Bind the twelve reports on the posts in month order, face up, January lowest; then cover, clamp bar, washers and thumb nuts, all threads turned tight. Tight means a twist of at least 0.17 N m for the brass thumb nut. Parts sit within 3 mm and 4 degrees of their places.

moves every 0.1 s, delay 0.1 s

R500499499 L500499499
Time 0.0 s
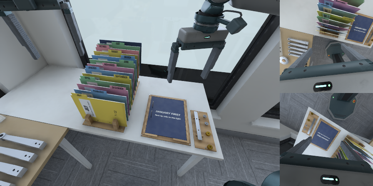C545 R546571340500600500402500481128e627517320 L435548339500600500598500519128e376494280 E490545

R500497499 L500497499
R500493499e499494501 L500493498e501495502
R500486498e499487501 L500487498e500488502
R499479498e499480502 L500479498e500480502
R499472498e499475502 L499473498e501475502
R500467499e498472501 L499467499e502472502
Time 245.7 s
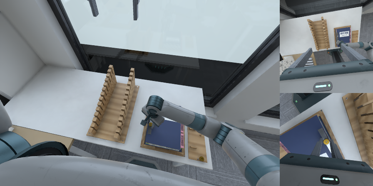C555 R519688319500600500424500565033e597631287 L480545359500600500598500482128e403491325 E512554

R500499499499436501500
R501499499499436501500
R501499499500436500500
R501499499500437500500
R500499499500438500500
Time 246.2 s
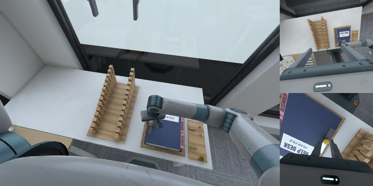C555 R519688319500600500403500475033e601618298 L480545358500600500598500482128e403491325 E512554

R500499499499438500500
R500499499499437500500
R501499499500436500500
R501499499500436500500
R500499499500436500500
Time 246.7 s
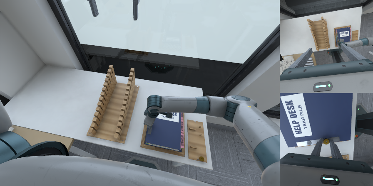C555 R519688319500600500473500404033e601605308 L480545358500600500598500482128e403491325 E512554

R500498499500436500500
R500499499500436500500
R501499499500436500500
R500499499499436500500
R500498499499436500500
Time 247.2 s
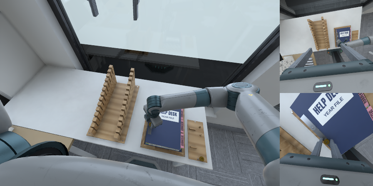C555 R519688319501600501555500417033e599596314 L480545358500600500598500482128e403491325 E512554

R500498499499436500500
R501499499500436500500e489470516
R500499499500436501500
R500499499500436501500
R501499499500444500500
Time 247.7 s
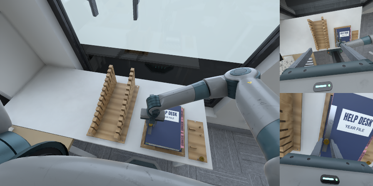C555 R519688319500600501600500498033e594583321 L480544358500600500598500482128e403491325 E512554

R501499499500455500500
R501499499500472500500
hold
hold
R501499498500500500467
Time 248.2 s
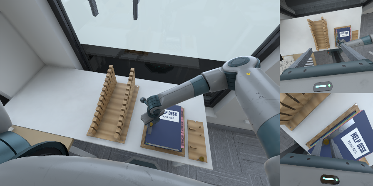C555 R519688319500600501583500555033e591576324 L480544358500600500598500482128e403491325 E512554

hold
R501499499500500500500
hold
R500499499500501500500
R500499499500517500500
R500499499500538500500
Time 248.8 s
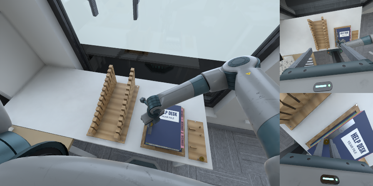C555 R519688319500600500583500556024e591576324 L480544358500600500598500482128e403491324 E512554

R500499499500555500500
R500499499500562500500
R500499499500564500500
R500499499500565500500
R500499498500565500500
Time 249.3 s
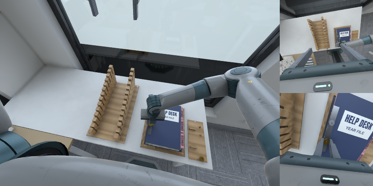C555 R519688319500600500599500486024e595585320 L480544358500600500598500482128e403491324 E512554

R500499498500564500500e509526485
R500499498500564500500
R500499499500564500500
R500499499500564500500
R500499499500564500500
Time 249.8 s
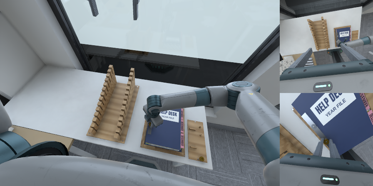C555 R519688319501600500536499407024e600600312 L480544358500600500598500482128e403491324 E512554

R500499499501564500500
R500499499501564500500e503526481
R500499499501564500500
R500499499500564500500
R500499499500565500500
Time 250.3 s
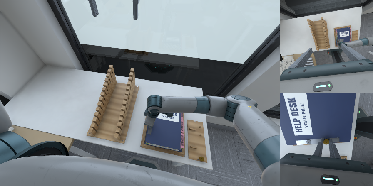C555 R519688318501600499453500412024e601609305 L480545358500600500598500482128e403491325 E512554

R500499499501565500500
R500499499501564500500e496527478
R500499500501564500500
R500499500500564500500
R500499500500564500500e491527476
